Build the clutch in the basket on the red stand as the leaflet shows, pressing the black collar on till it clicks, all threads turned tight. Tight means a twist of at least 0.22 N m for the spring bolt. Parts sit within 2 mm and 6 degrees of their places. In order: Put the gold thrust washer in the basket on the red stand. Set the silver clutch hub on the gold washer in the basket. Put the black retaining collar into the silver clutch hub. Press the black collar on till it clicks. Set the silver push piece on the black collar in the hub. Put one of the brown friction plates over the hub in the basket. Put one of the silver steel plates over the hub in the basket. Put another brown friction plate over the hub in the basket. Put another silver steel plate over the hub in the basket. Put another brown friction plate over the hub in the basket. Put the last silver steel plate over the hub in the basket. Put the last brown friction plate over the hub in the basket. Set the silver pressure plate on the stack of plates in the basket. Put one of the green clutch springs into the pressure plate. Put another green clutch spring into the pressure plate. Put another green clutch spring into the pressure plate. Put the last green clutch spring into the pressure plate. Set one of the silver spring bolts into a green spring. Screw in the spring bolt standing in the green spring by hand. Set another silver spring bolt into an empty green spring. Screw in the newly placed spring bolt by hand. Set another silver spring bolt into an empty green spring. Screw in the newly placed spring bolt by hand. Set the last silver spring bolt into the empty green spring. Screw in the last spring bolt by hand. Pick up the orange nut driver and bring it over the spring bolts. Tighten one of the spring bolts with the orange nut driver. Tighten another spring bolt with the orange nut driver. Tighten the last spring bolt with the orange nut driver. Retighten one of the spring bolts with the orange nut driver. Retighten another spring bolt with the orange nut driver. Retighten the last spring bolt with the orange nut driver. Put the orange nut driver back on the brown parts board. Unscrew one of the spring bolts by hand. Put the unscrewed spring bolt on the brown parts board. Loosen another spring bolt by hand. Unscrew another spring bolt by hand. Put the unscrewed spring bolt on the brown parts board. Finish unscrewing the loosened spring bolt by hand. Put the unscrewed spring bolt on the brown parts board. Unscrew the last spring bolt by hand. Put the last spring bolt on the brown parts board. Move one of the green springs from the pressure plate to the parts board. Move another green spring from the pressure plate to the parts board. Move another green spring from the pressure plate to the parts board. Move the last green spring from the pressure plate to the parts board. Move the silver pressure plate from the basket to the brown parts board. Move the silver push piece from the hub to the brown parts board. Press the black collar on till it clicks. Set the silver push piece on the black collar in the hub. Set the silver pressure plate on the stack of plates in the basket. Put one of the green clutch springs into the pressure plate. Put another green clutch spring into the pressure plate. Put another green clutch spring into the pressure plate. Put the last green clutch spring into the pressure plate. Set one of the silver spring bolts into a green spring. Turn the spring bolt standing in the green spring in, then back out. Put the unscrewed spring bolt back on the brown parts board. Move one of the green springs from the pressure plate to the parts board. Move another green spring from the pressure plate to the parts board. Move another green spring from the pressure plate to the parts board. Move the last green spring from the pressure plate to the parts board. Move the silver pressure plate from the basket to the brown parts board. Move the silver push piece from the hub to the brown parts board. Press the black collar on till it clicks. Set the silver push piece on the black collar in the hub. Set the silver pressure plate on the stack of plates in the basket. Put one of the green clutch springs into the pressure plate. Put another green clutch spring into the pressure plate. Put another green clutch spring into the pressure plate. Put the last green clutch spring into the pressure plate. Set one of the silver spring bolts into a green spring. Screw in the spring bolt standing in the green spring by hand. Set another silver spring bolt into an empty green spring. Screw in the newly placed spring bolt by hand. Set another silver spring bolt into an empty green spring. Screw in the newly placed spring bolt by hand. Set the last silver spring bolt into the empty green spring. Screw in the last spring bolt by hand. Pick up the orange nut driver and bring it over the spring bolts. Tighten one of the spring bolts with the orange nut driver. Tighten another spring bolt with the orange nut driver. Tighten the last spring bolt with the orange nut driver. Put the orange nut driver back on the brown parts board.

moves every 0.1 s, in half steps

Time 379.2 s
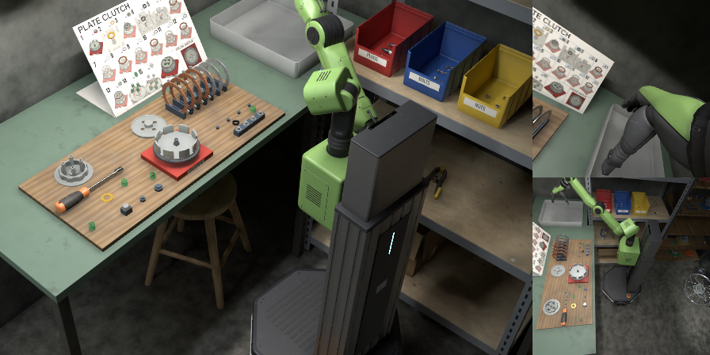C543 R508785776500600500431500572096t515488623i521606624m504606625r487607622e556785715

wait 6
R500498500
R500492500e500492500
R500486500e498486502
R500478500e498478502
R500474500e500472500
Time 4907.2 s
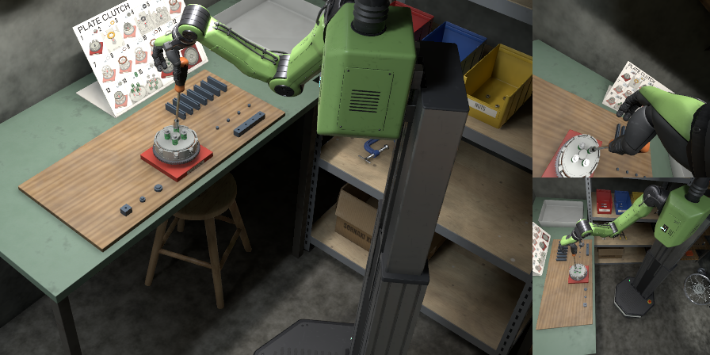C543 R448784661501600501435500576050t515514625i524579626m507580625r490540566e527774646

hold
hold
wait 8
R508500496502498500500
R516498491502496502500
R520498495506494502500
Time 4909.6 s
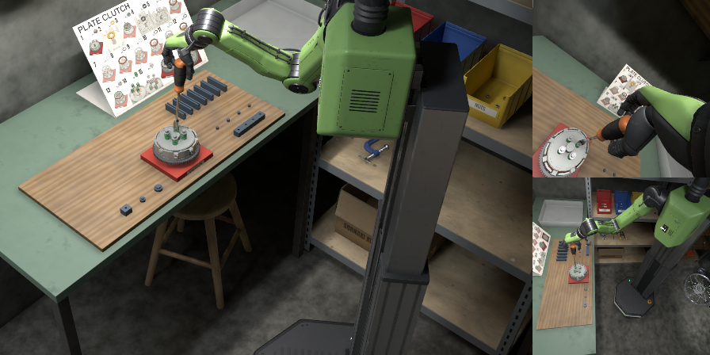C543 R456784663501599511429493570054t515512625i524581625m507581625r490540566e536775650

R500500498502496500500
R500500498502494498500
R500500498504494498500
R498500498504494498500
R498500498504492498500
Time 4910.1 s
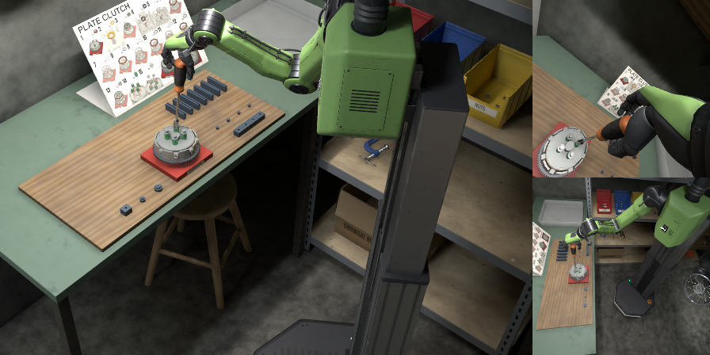C543 R456784663502599514425492566054t515512625i524581625m507581625r490540566e536775650

R498500496
R498500496502494500500
R500500498
hold
hold
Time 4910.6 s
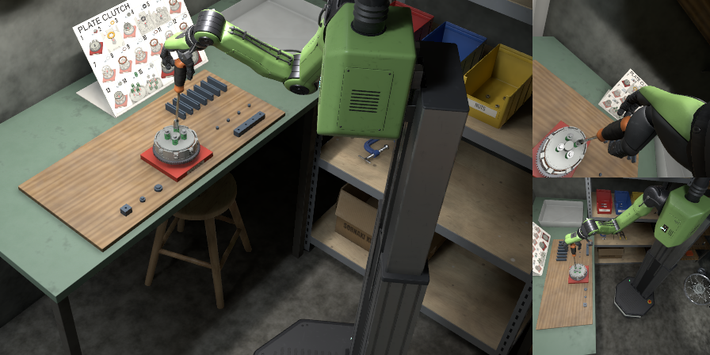C543 R455784663502599515423491563054t515512625i524581625m507581625r490540566e537776649

Rt500505500i500496500m500496500
Rt500506500i500495500m500495500
Rt500506500i500495500m500495500
Rt500505500i500495500m500495500
Rt500504500i500495500m500495500
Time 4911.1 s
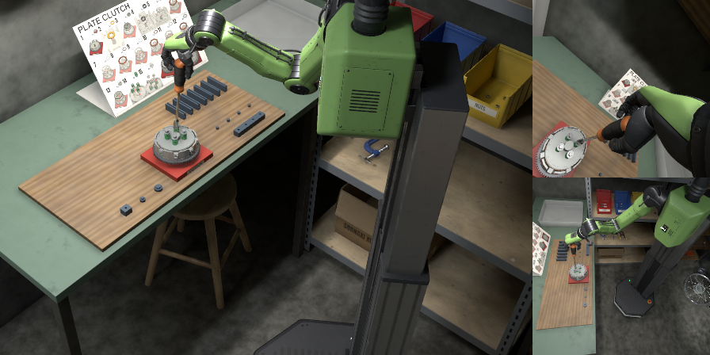C543 R455784663502599515423492563040t515519625i524574625m507575625r490540566e537776649

Rt500504500i500496500m500495500
Rt500505500i500496500m500495500
Rt500505500i500496500m500495500
Rt500505499i500496500m500495500
Rt500505499i500496500m500495500
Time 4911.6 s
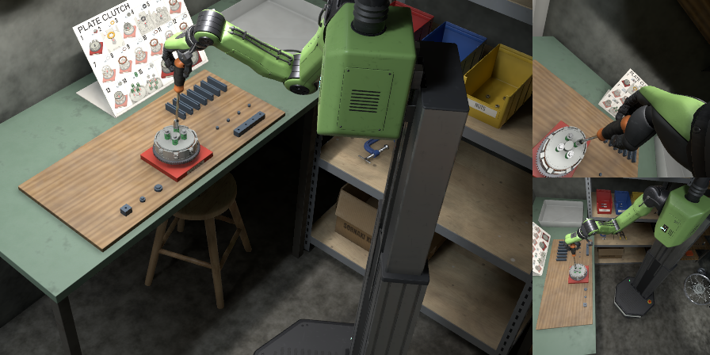C543 R455784663502599515423492563027t515526624i524568625m507567625r490540566e537776649

Rt500501500i500496500m500495500
Rt500503500i499499500m500499500
Rt500510498i499497499m500497498r500500498
Rt501517495i499495498m499495497r500500497
Ri499493498m499493497
Rt501516496i499492498m500492497r500500497
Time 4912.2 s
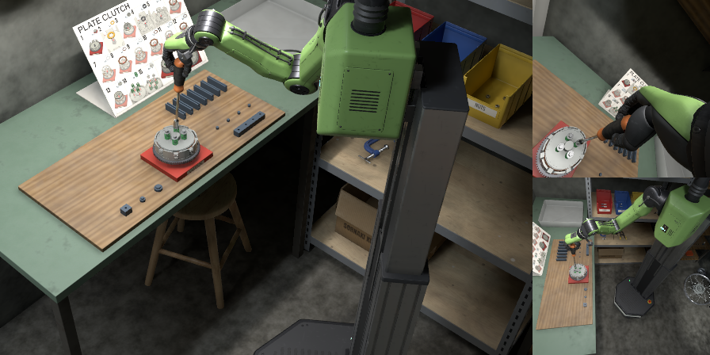C543 R455784663502599515423492563024t515528624i524568625m506566625r490540563e537776649

Rt501515496i499491498r500500497
hold
Rr500500497
hold
hold
Ri499492498r500501498
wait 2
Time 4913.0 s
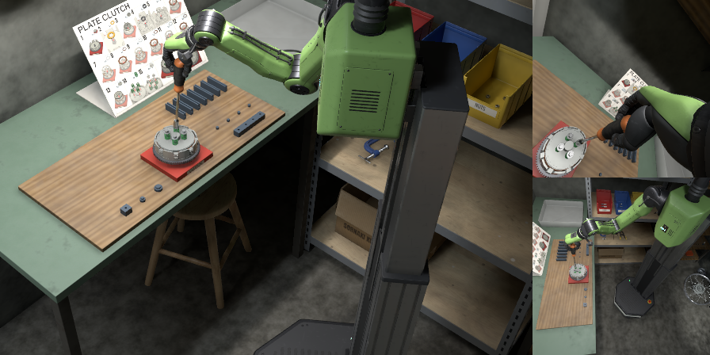C543 R455784663502599515423492563024t515528624i524567625m507566625r490541557e537776649

R496498498500500498500r500501499
R492498498498500496500
R488498499498500494500
R486498499498500494500
R486498497496500494500
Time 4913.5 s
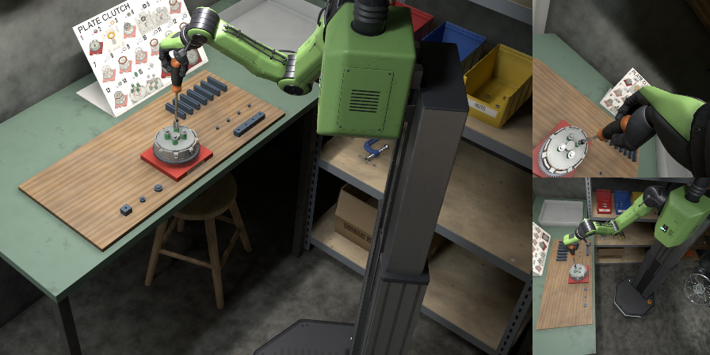C543 R453784663506599513423496563024t515528624i524567625m507566625r490542556e533775648

R486498497496500494500
R486498499
R486498499498500496500
hold
hold
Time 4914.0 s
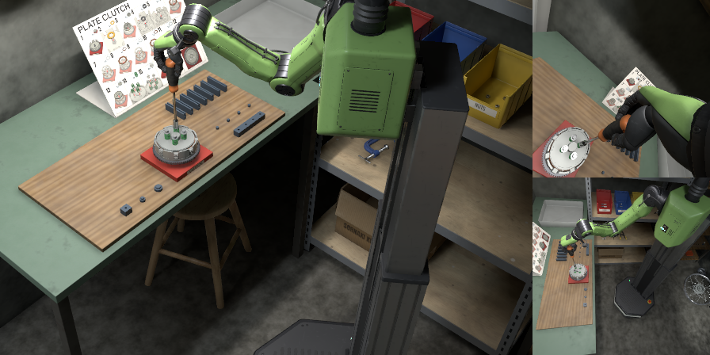C543 R450784662509599511423500563024t515528624i524567625m507566625r490542556e528774646

R500500498500500500500
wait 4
R500498498
hold
hold
R500496498
hold
R500496498
hold
Rt502515496m499492498r500501499
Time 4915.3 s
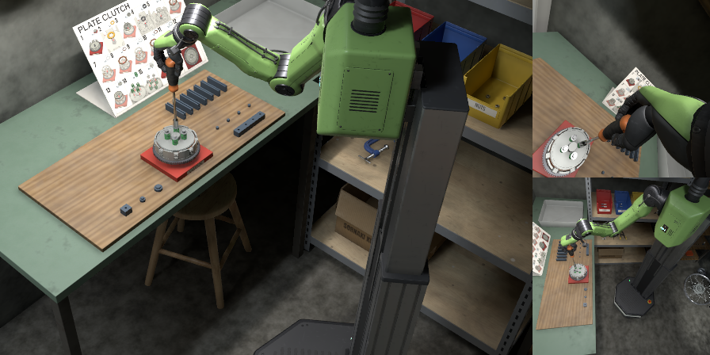C543 R450783662509599511423500563024t515528624i524567625m507566625r490542556e527774646

R500498500
hold
hold
hold
R500496498
hold
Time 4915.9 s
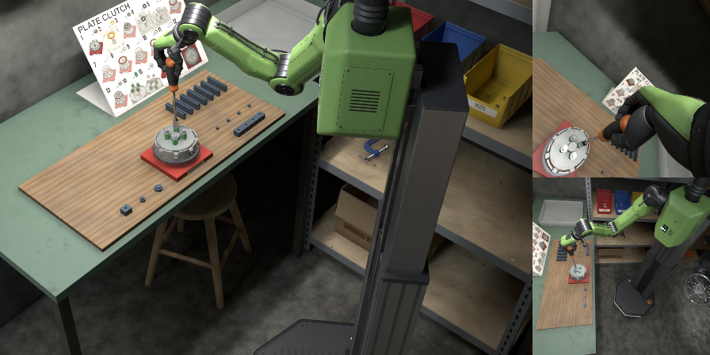C543 R450783662509599511423500563024t516527624i524567625m506565625r490543555e527774646

R500496498
R500496498
hold
hold
hold
R498496500
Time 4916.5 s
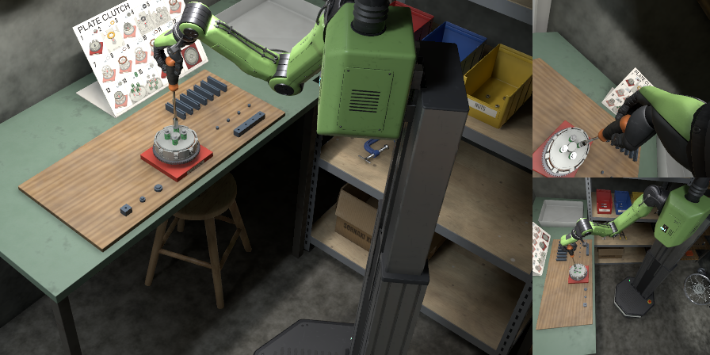C543 R450782662509599511423500563024t516527624i524567625m506565625r490543555e527774646

R498494498
R500492498
R500492498
R500492500
R500496500
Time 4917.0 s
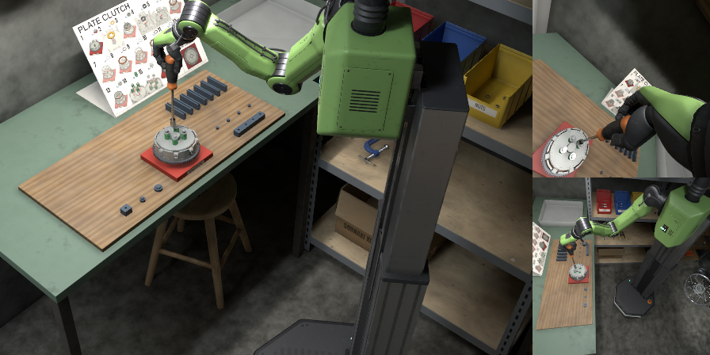C543 R450780662509599511423500563024t516527624i524567625m506565626r490543555e526773646

hold
hold
hold
R504498496502496498500
R507496490504492498500
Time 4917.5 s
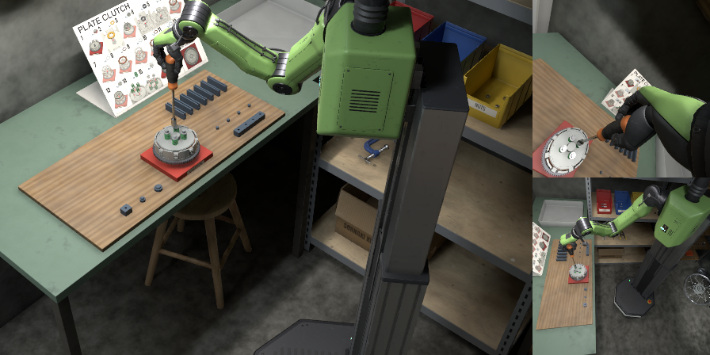C543 R450780662510599512422500562024t516527624i524567625m506565625r490543555e526773646

R511496483504488498500
R513496481506486500500
R515498479506484498500t500515496
R515500479506484498500
R513502479506484498500
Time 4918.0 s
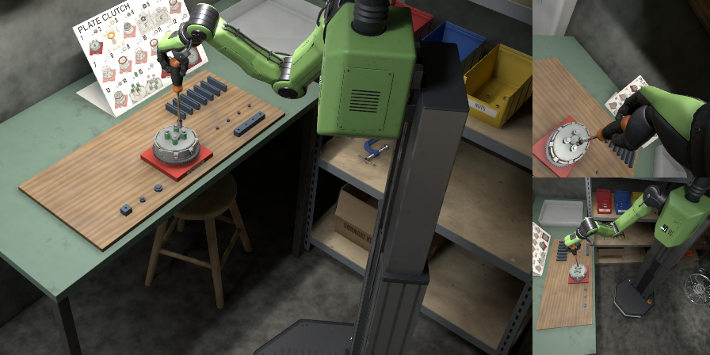C543 R454780657509598518414498551024t515527624i524567625m506565626r490543555e529776645

R513502481506484498500
R511504483504488498500
R509502487502490498500
R506502492502494498500
hold
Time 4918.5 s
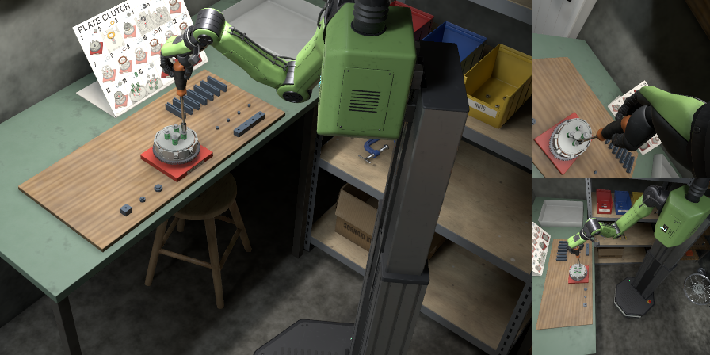C543 R456781654509597522410498543024t515527624i524567625m506565626r490543555e532777643

hold
hold
hold
R498500504500502500500
R496500506
hold
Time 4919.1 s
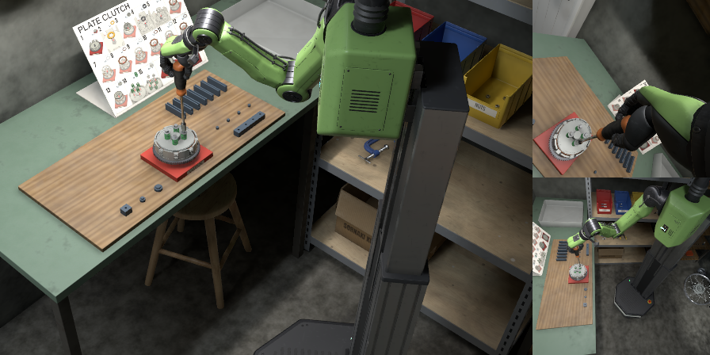C543 R456781655509597522410499544024t515527624i524567625m506565626r490543555e532777644

hold
hold
hold
hold
hold
R500502498
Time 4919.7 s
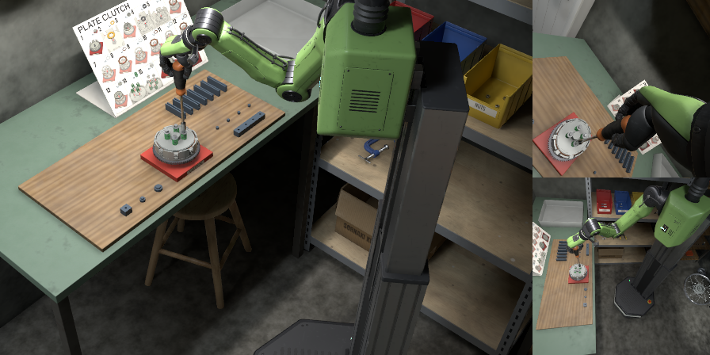C543 R456781655509597522410499544024t515527624i524567625m506565626r490543555e532777644

R500504498
R500506498500498500500
R500506498
R500504498
hold
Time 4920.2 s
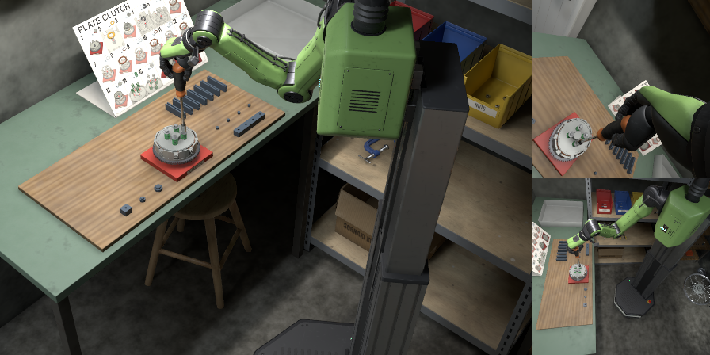C543 R455782655509597522410499543024t515527624i524567625m506565626r490543555e533778643

R500500500
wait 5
R500502500
R500504500
R500506500
R500506498
hold
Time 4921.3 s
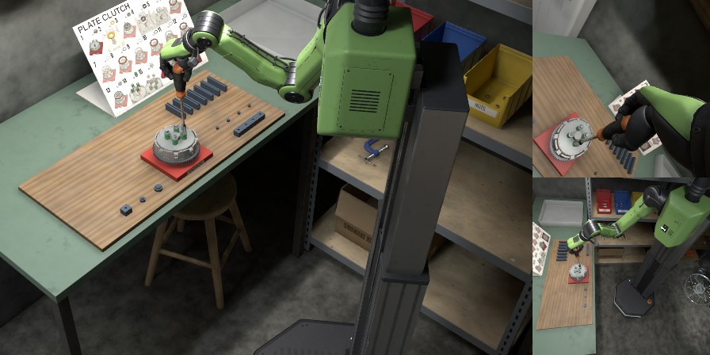C543 R455783655509597522410499543024t514527624i524567625m506566626r490543555e533778643

hold
R500502500
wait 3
R500500500498504500500t503525492i498487496m500487494r500500501
R500500502496508500500t505536485i497481494m499481491
R500500502494514500500t505537484
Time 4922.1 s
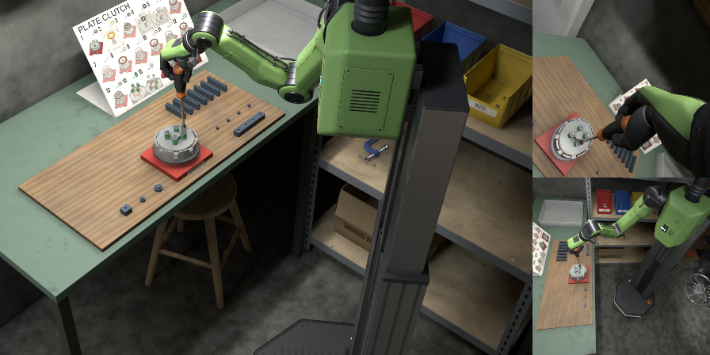C543 R456784655509597520411499545023t514528624i524566625m506565625r490543556e533778643

R502500504492516502500t506538483i497481493m499481491
R502500504492518504500
R502500504492518504500r500500499
R502500504492520504500
R502500504492520504500
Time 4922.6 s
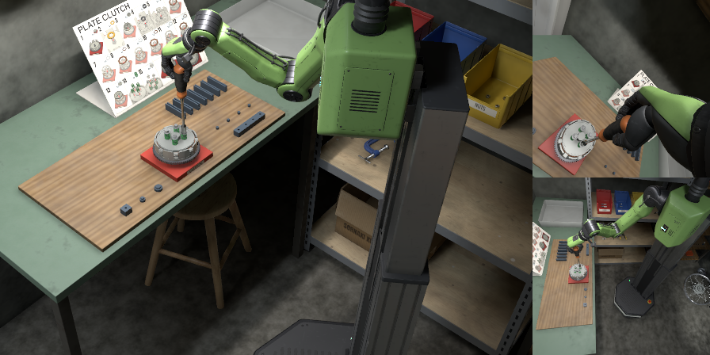C543 R456784656509599512419500558022t513528624i523565625m506565625r490543556e532777644

R502500502492520506500
R502500502492518506500
R502500502492518506500
R502500502492518506500
R502500502494516506500t510539482i498483494
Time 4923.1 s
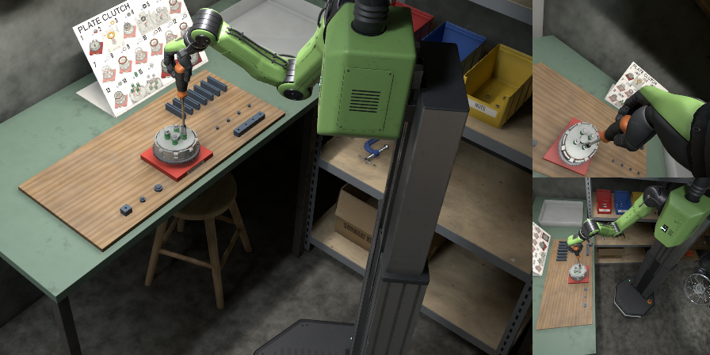C543 R456784656504600504429500571022t511528624i523565625m507565625r490543555e532777645

R502500502494512504500
R502500500496508502500t512539482
R500500500498504502500
hold
hold
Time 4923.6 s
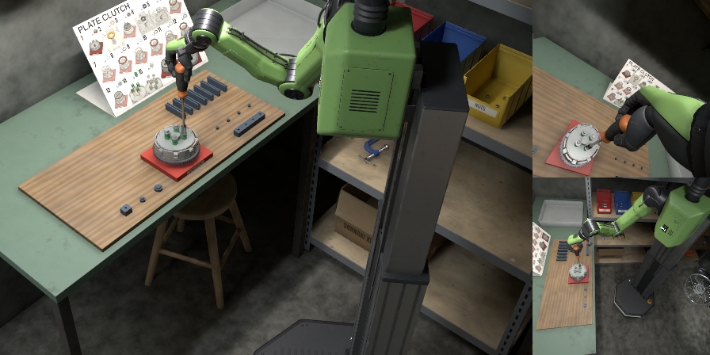C543 R457784656502600502433500574022t511528624i523565625m507565625r490543555e533777646

Rt513539483
hold
hold
hold
R500500500498504502500
R500500500496508504500t513539482i498482494
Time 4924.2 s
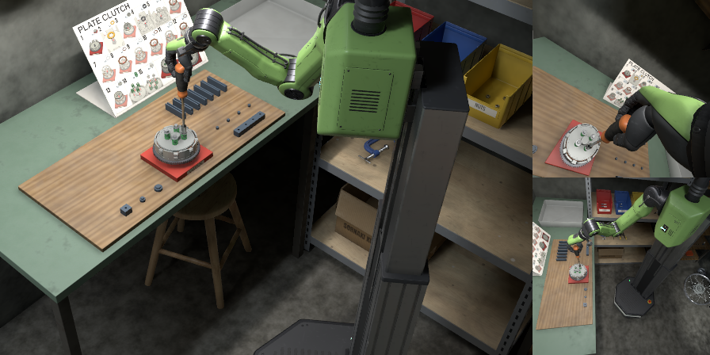C543 R457783656502600502434500575022t512528624i523565625m507565624r490543555e533777646

R502500500494512506500
R502500500494514506500
R502500502494516506500
R500500502494516508500t514539481
R500500500494514508500
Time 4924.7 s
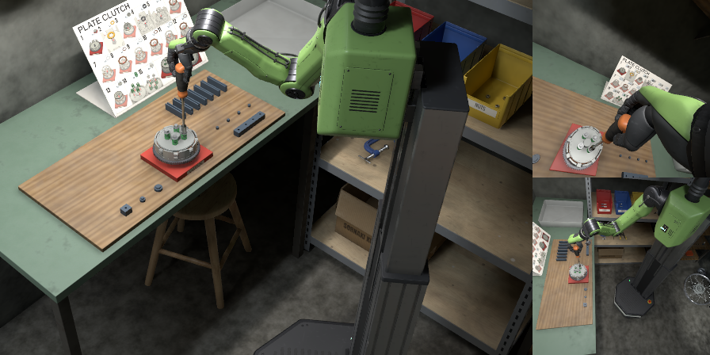C543 R457783656496600498442500582022t512528624i524564625m507565624r490543555e534777646

R500500498496510506500
hold
hold
Rt515539482i497482493
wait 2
R500502500498506502500
R502502500496510504500t516539481
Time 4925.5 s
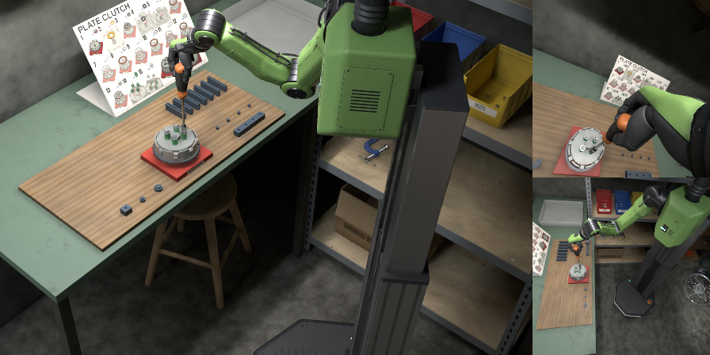C543 R457783656493600496446500584022t512528624i525565625m507565624r490543555e535777646

R502500500494514508500
R502500500495514510500
R500502500494514508500
R500502500494510506500
R500500500496508504500
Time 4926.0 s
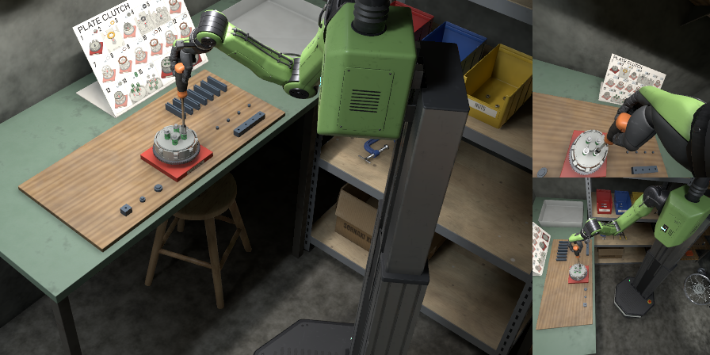C543 R457783656487599493453500589022t513528624i525565625m507565624r490543555e536777647

Rt517539481i496481493
hold
hold
hold
hold
R500500500500500498500t512533485i497485494m498484494
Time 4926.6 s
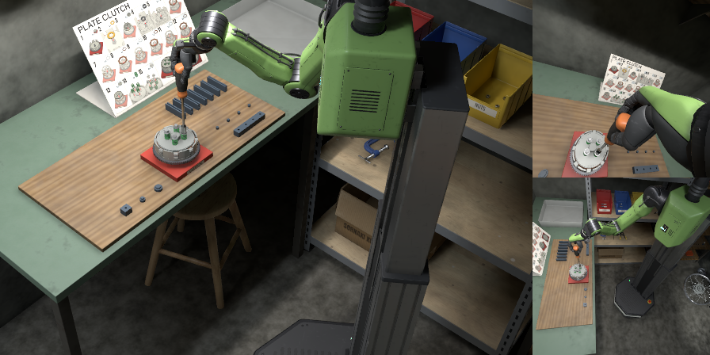C543 R457783656486599493454500589022t517528624i524564625m507565624r490543555e536777647

R500500500502496496500t512529488i498487495m498486495
R498500500504492494500t510526491i498489496m499488496
R498500498504490492500t509523492i499490496m499489497
R498500498504488492500t505521493i498490497m500490497
R498500500506488492500t504520494i498491497m500491498
